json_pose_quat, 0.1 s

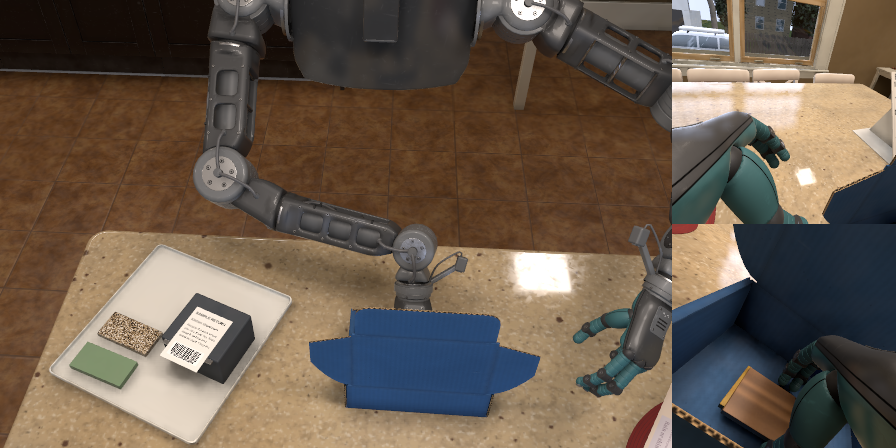R 513 94 19, 2 0 -100, 100 2 2, 63, tips 15 8 124, 24 86 125, 6 86 125, -10 40 66. L 609 328 213, 0 -64 -77, -100 1 0, 63, tips 15 -8 124, 24 -85 125, 7 -86 125, -10 -40 66. Base. Camera 1222 31 1150, -67 -7 -74, -8 100 -2
{"right": {"position": [0.513, 0.094, 0.019], "rotation": [0.004, 0.701, 0.713, 0.007], "gripper": 0.063, "thumb": [0.015, 0.008, 0.124], "index": [0.024, 0.086, 0.125], "middle": [0.006, 0.086, 0.125], "ring": [-0.010, 0.040, 0.066]}, "left": {"position": [0.609, 0.328, 0.213], "rotation": [0.241, 0.663, -0.667, 0.241], "gripper": 0.063, "thumb": [0.015, -0.008, 0.124], "index": [0.024, -0.085, 0.125], "middle": [0.007, -0.086, 0.125], "ring": [-0.010, -0.040, 0.066]}, "base": [0.000, 0.000, 0.000]}

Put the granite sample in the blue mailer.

{"right": {"position": [0.513, 0.094, 0.041], "index": [0.023, 0.086, 0.125]}, "left": {"position": [0.609, 0.328, 0.212], "index": [0.024, -0.086, 0.125], "ring": [-0.010, -0.040, 0.067]}}
